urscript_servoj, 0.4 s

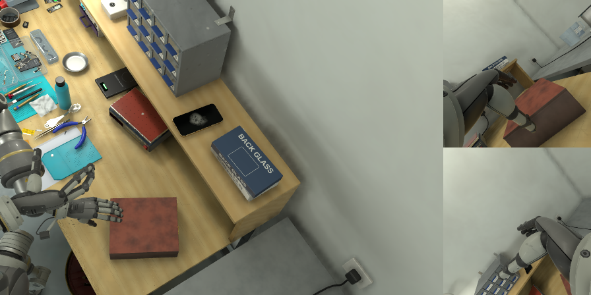R joints 94 18 -52 126 -144 67 -35, 469 141 635, 5 100 0, 100 -5 -3, 81, tips 13 -10 103, 18 89 104, 3 90 105, -11 90 102, -24 88 86. L joints 5 48 -41 122 -51 -60 92, 496 228 107, 66 12 -74, -73 -13 -67, 81, tips 13 10 103, 18 -89 104, 3 -90 105, -11 -90 102, -24 -88 86. Torso joints 248. Camera 705 -232 1466, 4 50 -86, 97 19 16
servoj([1.6366, 0.3191, -0.9034, 2.2074, -2.5209, 1.1615, -0.6128]) # right
rq_move(0) # right
set_thumb([0.013, -0.010, 0.103]) # right
set_index([0.018, 0.089, 0.104]) # right
set_middle([0.003, 0.090, 0.105]) # right
set_ring([-0.011, 0.090, 0.102]) # right
set_little([-0.024, 0.088, 0.086]) # right
servoj([0.0871, 0.8435, -0.7164, 2.1331, -0.8940, -1.0495, 1.6009]) # left
rq_move(0) # left
set_thumb([0.013, 0.010, 0.103]) # left
set_index([0.018, -0.089, 0.104]) # left
set_middle([0.003, -0.090, 0.105]) # left
set_ring([-0.011, -0.090, 0.102]) # left
set_little([-0.024, -0.088, 0.086]) # left
set_torso([0.248])

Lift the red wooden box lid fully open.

servoj([1.6332, 0.3204, -0.9045, 2.2078, -2.5224, 1.1592, -0.6129]) # right
servoj([0.1577, 0.8177, -0.7298, 2.0034, -0.8910, -0.9705, 1.6497]) # left
set_middle([0.003, -0.089, 0.105]) # left
